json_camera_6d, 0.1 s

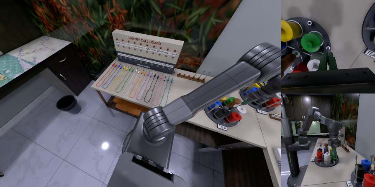R 746 69 671, 1 57 82, 99 -13 8, 5. Base. Camera 699, 0 -57 -82
{"arm": {"position": [0.746, 0.069, 0.671], "rotation": [-0.154, -0.810, 0.566, 0.988, -0.130, 0.082], "gripper": 0.005}, "base": [0.000, 0.000, 0.000]}

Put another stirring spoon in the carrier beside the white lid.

{"arm": {"position": [0.746, 0.070, 0.674], "rotation": [-0.154, -0.810, 0.566, 0.988, -0.130, 0.082], "gripper": 0.000}, "base": [0.000, 0.000, 0.000]}
